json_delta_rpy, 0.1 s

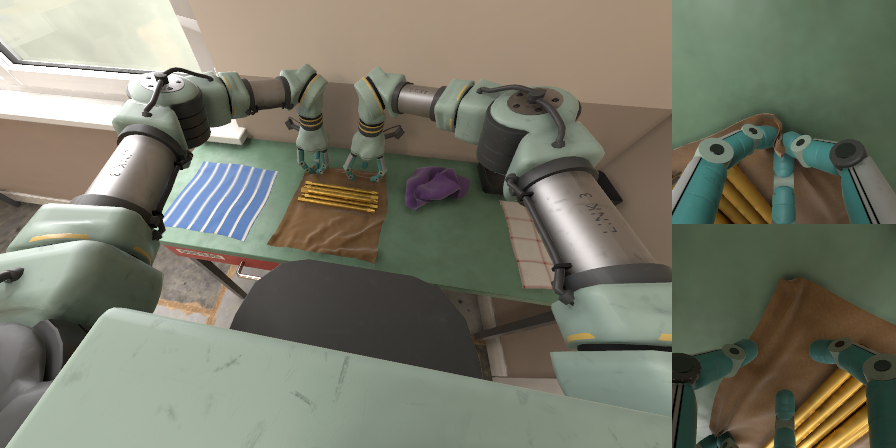R 607 16 770, 6 0 -100, -100 -2 -6, 51, tips 0 -33 147, 28 16 146, -29 18 147. L 616 168 756, 0 0 -100, 100 1 0, 4, tips 0 5 144, 11 -7 147, -10 -6 147. Base. Head 10 56. Camera 97 13 1245, 55 10 -83, 17 -99 0

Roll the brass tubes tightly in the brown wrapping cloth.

{"right": {"position": {"x": 5.3, "y": -7.9, "z": 0.7}, "rotation": {"roll": -0.1, "pitch": 0.3, "yaw": -0.1}, "grip": 0.35}, "left": {"grip": 0.00}}
